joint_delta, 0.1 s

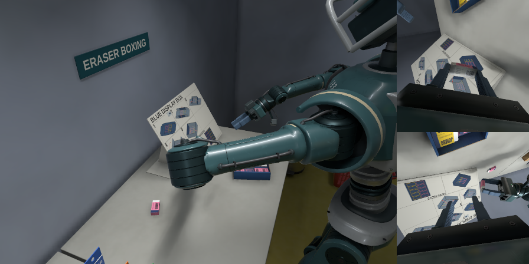R joints 67 46 -87 111 56 -27 33, 496 -28 179, 45 71 -54, -73 64 24, 44. L joints 85 59 -116 105 65 -6 79, 520 173 129, 55 -61 -57, -3 67 -74, 59. Torso joints 485. Base. Camera -110 785 728, 62 -61 -50, -71 -70 -3

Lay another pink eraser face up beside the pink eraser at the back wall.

R553513396507541685313500 L572473379527452699513498 B500500500
